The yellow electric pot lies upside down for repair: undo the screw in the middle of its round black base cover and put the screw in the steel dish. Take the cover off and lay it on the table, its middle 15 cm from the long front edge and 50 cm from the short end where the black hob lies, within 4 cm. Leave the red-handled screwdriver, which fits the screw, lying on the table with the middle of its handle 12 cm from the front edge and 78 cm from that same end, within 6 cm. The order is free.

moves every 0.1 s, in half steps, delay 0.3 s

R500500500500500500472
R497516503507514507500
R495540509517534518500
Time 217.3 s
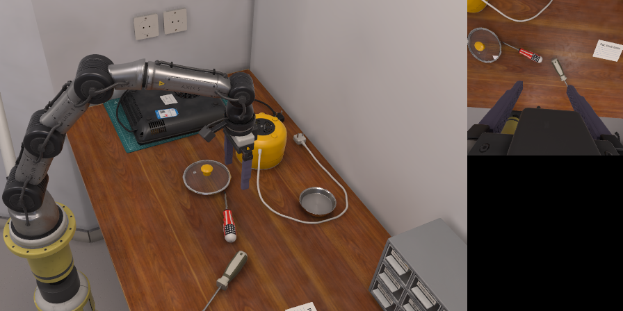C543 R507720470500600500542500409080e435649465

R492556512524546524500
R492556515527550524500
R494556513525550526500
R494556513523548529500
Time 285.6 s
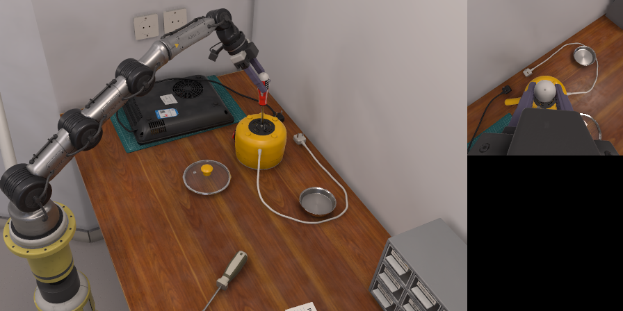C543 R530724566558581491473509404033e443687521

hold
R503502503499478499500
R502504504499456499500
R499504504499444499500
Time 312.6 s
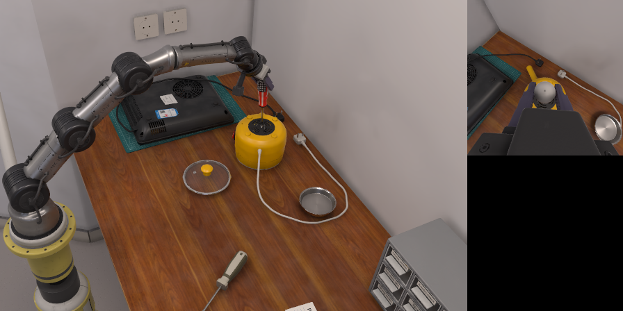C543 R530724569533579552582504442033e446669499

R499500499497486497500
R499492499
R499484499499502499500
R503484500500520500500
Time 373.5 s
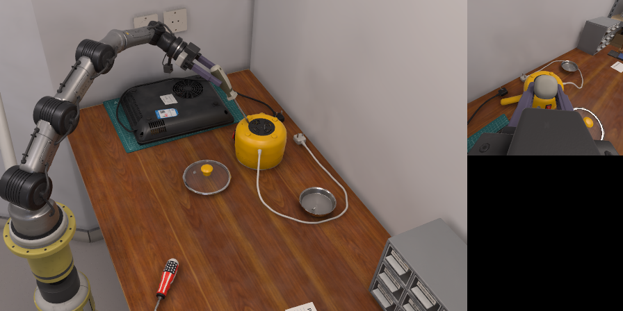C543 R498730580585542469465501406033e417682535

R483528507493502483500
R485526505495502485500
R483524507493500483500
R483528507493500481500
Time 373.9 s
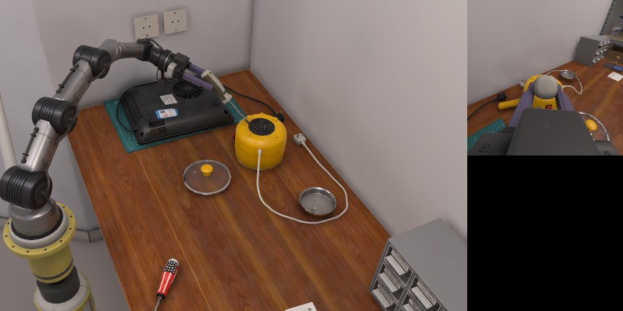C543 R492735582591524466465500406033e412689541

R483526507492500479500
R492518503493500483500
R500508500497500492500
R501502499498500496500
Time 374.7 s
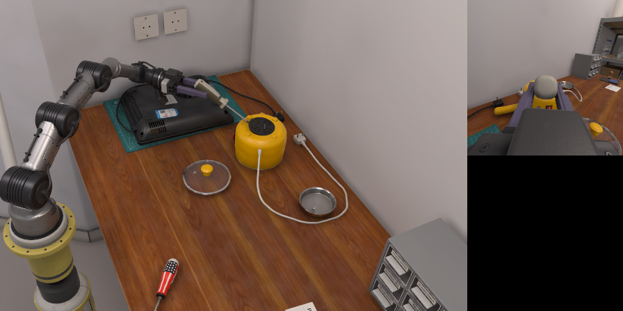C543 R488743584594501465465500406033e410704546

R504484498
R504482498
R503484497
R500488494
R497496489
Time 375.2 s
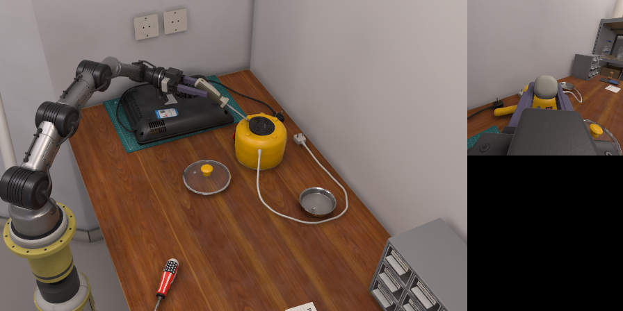C543 R488741584594501465465500406033e410703546

R495500488
R495498488
R494500486
R495500485
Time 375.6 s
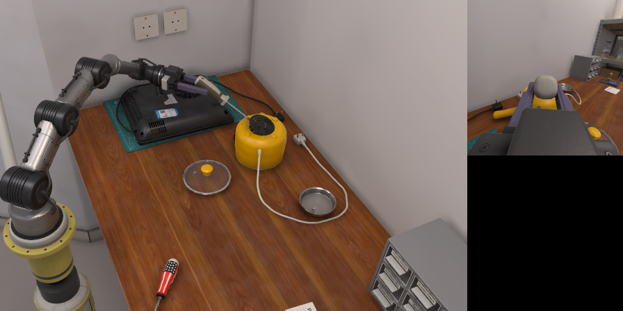C543 R488739582594501465465500406033e410700545

R495500485
R496498486
R497500492
hold
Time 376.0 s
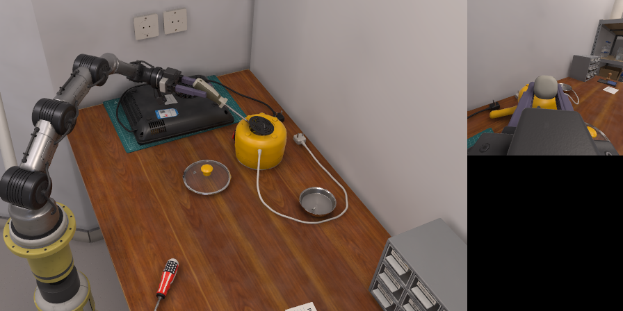C543 R487739579594501465465500406033e410697544

hold
hold
R496502502
R492506503
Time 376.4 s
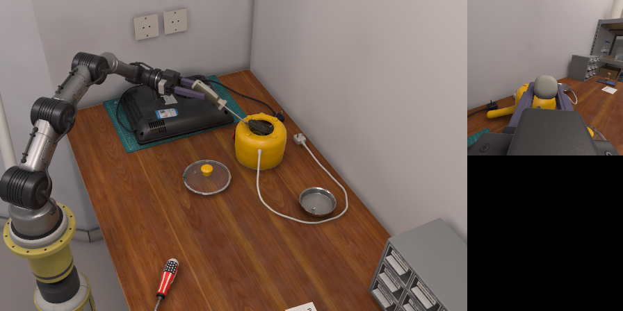C543 R487739577594501465465500406033e410696543

R486506506
R483504507
R481500507
R479496508e488490508
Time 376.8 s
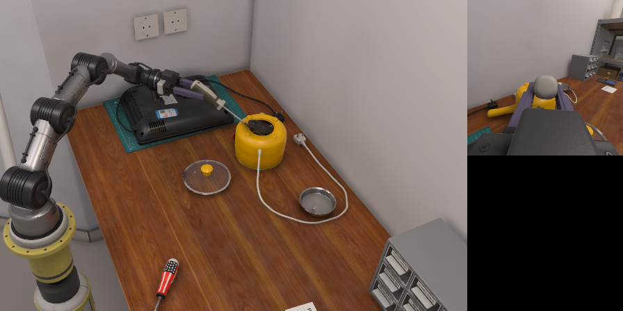C543 R485740578594501465465500406033e409696543

R479492508e488490508
R481494507
R488496505
R496498502
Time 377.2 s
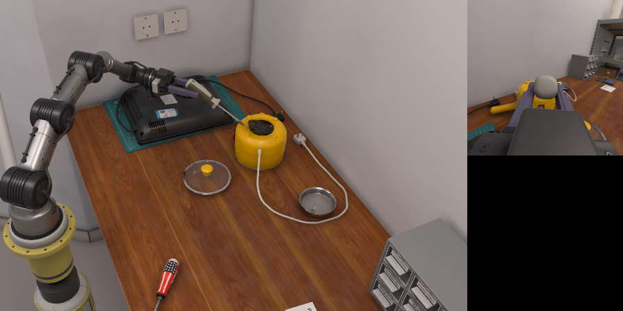C543 R481740580594501465465500406033e407696545

hold
hold
R480462490
R459428477499500501500
R463428464493506507500
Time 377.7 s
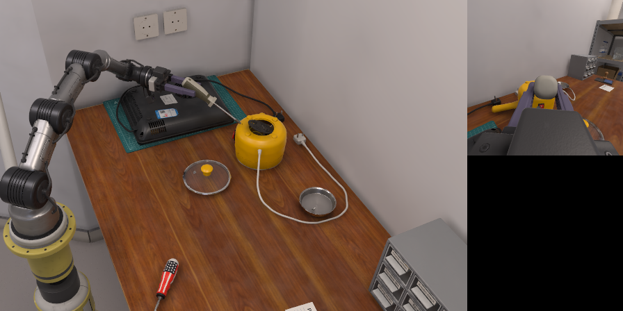C543 R479739580594501465465500406033e405695545

R482452451485512514500
R507476439476518521500
R526494426468524530500
R531504420464526535500
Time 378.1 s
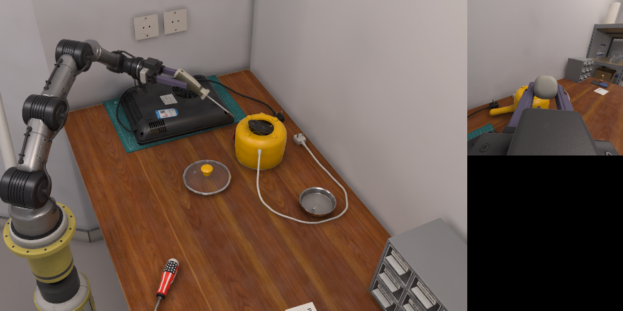C543 R473728576593503464464497407033e401683541

R532504419462524533500
R532504419463524532500
R533502422465526533500
R533504422467524537500
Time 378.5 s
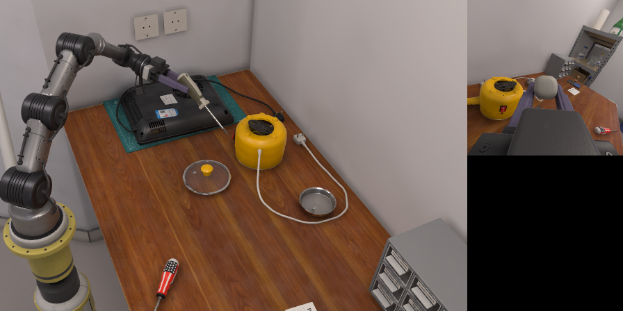C543 R476725561585511448454468417033e406677536

R531504420470522540500
R531504420474520544500
R531506423477520547500
R530508422477520547500
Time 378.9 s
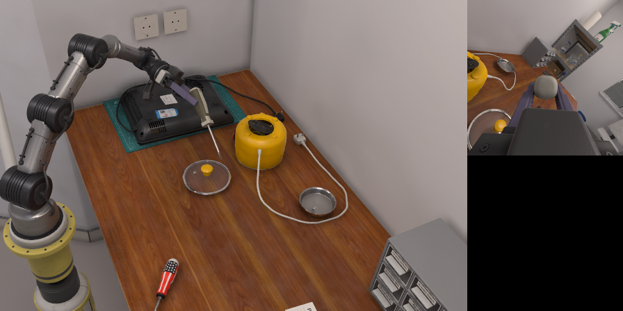C543 R484726543570516430453436439033e415675532

R528510421479518548500
R526520424481518548500
R520532427484516550500
R516538426490514553500
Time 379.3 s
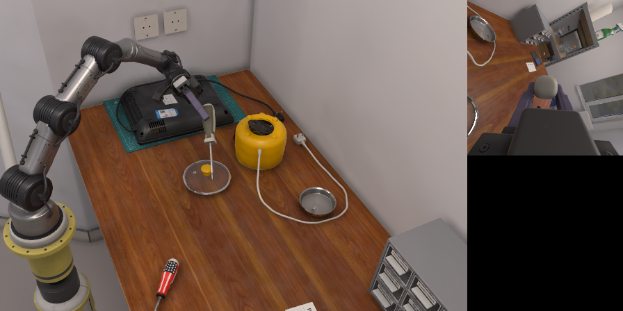C543 R490727526551522417472413459033e425674526

R514542427497512554500
R514544427500512554500
R514542427503510554500
R516542426503510554500
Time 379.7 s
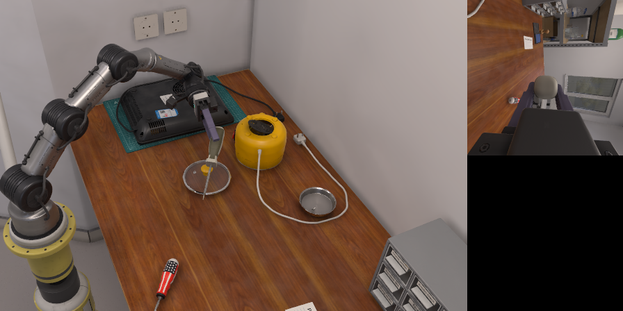C543 R495734509530529409504404471033e435676520

R517542427503510554500
R514542427503510554500
R514540427506508554500
R516542428514504553500
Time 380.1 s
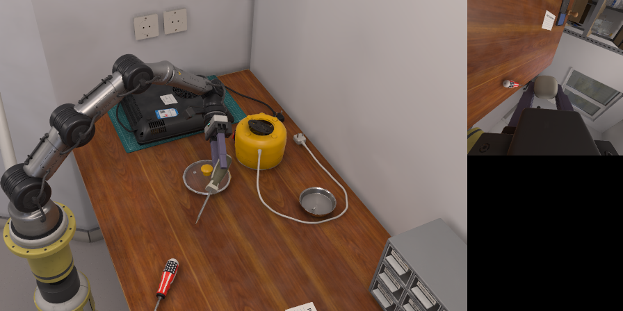C543 R498743492509538408539414468033e445679512

R516544428523502550500
R516544428525502550500
R517542427525502550500
R517544430527502548500
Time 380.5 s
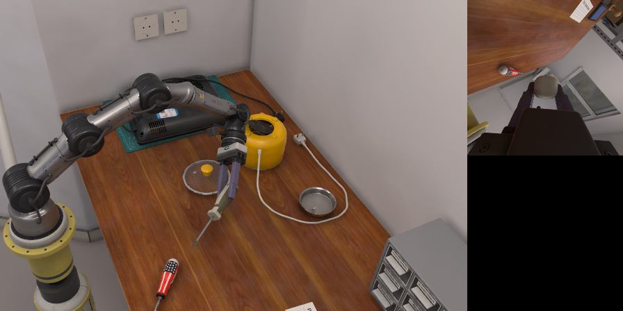C543 R502752476486543411568438460033e456686502

R516546434525502547500
R511552446519502539500
R508562461514502526500
R506572478506500514500
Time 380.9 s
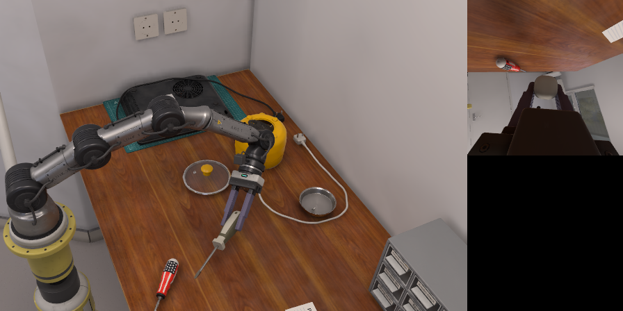C543 R505762460466551421583476449033e466694490

R502576491
R500566497
R500552500
R501540501
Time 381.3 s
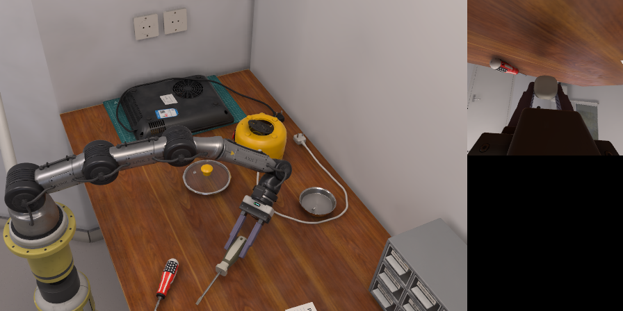C543 R507776452454551428584501447033e473711482

R500528503
R500514500
R500504500
hold
